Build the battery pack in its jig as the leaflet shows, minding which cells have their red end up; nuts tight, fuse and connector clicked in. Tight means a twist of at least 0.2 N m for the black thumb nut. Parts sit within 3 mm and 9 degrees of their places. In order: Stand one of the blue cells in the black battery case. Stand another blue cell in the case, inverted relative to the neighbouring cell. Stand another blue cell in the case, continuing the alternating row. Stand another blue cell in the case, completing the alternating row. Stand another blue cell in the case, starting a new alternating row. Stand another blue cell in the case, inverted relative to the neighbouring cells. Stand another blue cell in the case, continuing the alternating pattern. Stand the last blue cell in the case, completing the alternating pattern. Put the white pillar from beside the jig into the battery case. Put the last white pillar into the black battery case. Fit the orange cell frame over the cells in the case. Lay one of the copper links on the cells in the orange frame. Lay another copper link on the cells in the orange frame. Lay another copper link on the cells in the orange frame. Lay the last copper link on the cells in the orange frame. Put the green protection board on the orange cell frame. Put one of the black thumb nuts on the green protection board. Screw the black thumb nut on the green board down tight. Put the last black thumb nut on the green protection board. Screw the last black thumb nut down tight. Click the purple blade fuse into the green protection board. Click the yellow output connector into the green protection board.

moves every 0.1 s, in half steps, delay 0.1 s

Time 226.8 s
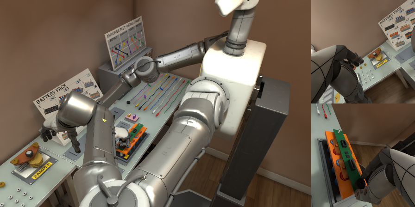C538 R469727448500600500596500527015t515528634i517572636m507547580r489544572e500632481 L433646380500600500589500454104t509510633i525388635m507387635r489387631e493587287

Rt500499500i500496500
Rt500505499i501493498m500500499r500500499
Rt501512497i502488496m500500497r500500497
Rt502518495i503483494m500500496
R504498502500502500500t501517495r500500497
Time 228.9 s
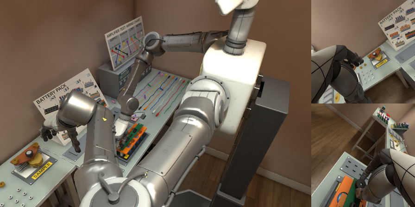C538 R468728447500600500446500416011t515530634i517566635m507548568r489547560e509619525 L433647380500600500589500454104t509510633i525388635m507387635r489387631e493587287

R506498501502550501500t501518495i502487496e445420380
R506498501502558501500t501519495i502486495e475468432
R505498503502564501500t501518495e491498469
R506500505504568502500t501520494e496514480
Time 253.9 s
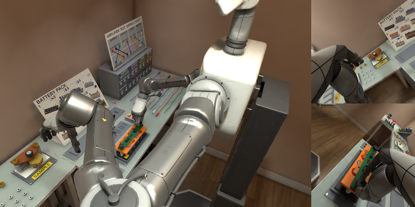C538 R491727492499600500461499408010t516532634i517569635m507548568r489546560e583673537 L433647380500600500589500454104t509510633i525388635m507387635r489387631e493587287

R503500499501610503500e581576370
R503500499501612503500
R503500499502612501500e543566312
R503500499502610501500e519546320
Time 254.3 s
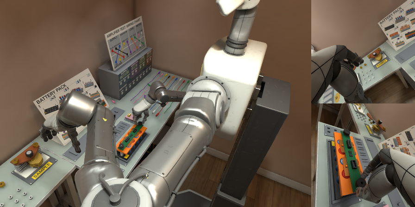C538 R491727492499600500405499469010t516533634i517569635m507548568r489546560e599688512 L433646380500600500589500454104t509510633i525388635m507387635r489387631e493587287

R504500500503610499500e501524374
R504500500503610499500e482510431
R503500499504610500500e461506466
R503500499504606502500e443504485
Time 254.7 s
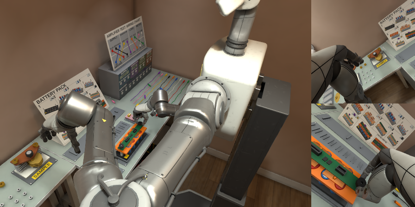C538 R491727491501600500407501537009t516533633i517570635m507548568r489546560e600694486 L433647379500600500589500454104t509510633i525388635m507387635r489387631e493586287

R503500499502586501500e442500501
R503500499502558501500e451498509
R503500499503530499500
hold
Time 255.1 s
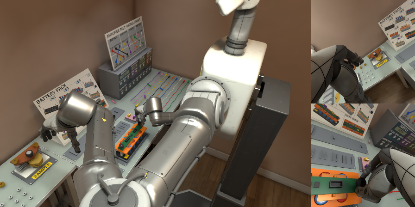C538 R491727491500600502448499585009t516534633i517570635m507548568r489546560e590694485 L433647380500600500589500454104t509510633i525388635m507387635r489387631e493586287

hold
R501498503497496501500t501506499i501492498
R501496503497490501500t500502499i500497499e502498523
R501496503497472501500t500500499i500501500e510494556
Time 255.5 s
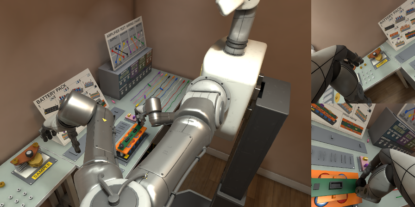C538 R491727491500600501448499585010t516533634i517570635m507548568r489546560e589694485 L433646380500600500589500454104t509510633i525388635m507387635r489387631e493586287

R502496501497452501500t500500499
R502496501499424502500i500501500e534476608
R502496501500400500500t500499500i500501500
R503496504498390499500t499497501i500503500e522438660
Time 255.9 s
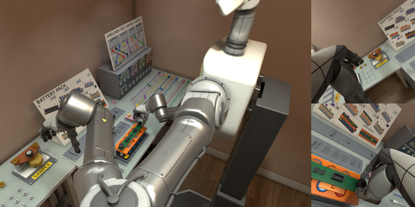C538 R491727491500600501417499556012t515531633i517572635m507548568r489546560e594692500 L433646380500600500589500454104t509510633i525388635m507387635r489387631e493586287

R503496504497388501500t499494501i500505500m500499503r500499503
R504496502497388501500t499494501m500500506r500498506
R503496499497388501500m500499508r500497507
R502496501496388498500m500500507r500499506
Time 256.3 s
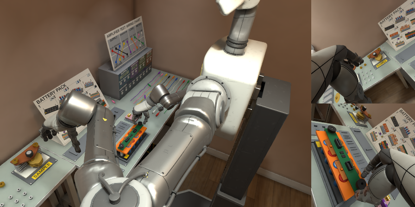C538 R491727491500600502402501478021t514525634i517577635m507547573r489544565e595677533 L433646380500600500589500454104t509510633i525388635m507387635r489387631e493586287

R503496504496390498500m500500502r500500505
R502494505496392498500m500500502
R502494505496394498500m500500502
R501494507496396498500e358386518
